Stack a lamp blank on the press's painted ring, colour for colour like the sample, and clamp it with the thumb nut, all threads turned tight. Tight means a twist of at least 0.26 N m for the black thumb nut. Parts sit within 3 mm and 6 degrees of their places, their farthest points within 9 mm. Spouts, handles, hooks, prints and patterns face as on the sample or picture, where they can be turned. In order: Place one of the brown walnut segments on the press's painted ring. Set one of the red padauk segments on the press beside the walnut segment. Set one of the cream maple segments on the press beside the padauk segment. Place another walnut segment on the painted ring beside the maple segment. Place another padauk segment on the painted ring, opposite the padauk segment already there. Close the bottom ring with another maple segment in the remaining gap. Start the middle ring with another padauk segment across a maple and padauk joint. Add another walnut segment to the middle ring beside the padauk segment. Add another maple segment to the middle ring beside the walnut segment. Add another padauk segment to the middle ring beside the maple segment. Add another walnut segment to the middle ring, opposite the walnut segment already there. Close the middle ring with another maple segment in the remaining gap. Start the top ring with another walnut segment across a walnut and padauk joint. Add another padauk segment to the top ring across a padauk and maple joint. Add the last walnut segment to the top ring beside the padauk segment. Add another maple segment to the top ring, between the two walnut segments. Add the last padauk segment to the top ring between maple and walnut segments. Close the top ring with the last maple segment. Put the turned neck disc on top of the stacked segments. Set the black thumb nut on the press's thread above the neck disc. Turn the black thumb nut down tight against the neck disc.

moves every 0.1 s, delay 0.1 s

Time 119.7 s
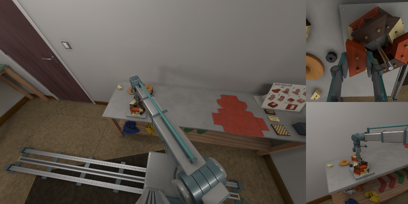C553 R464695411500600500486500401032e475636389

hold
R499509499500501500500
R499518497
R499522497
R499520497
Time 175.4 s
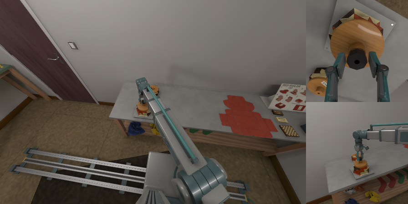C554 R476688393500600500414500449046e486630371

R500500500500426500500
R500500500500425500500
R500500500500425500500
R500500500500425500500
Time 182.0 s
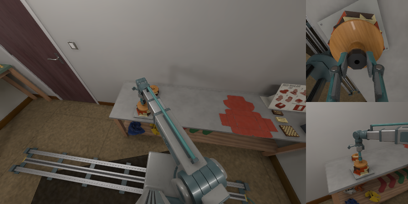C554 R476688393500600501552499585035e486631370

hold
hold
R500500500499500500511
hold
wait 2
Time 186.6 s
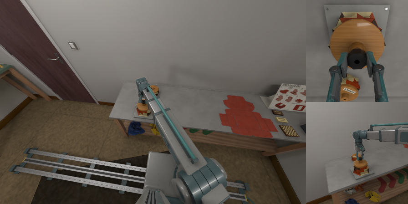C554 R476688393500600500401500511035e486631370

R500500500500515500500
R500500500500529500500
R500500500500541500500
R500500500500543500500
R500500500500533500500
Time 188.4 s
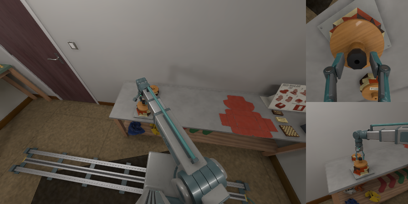C554 R476688393500600500419500558050e486630370

R504481500
R512470499
R528463499
R547461497
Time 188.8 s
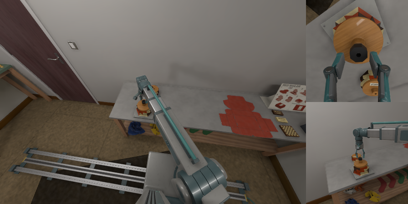C554 R479680393500600500419500558050e489624370

R563461496
R572461496
R566465496
R551473497
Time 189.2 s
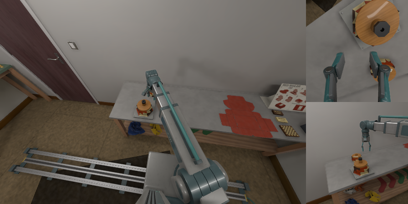C554 R500668392499600500419499558050e507613368

R533484498
R517492499
hold
hold
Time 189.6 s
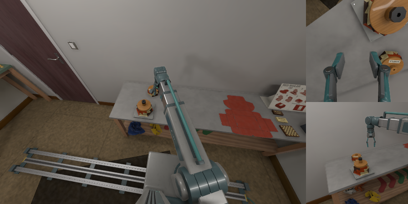C554 R508663391500600500419500558050e514610367

hold
hold
hold
hold
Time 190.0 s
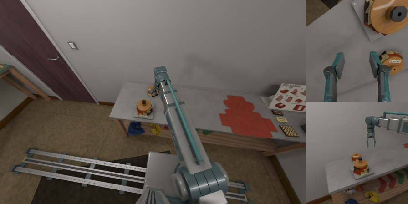C554 R508663391500600500419500558050e514610367

hold
hold
hold
hold
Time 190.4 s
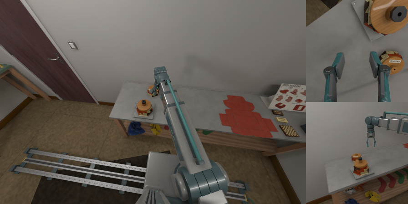C554 R508664391500600500419500558050e514610367

done
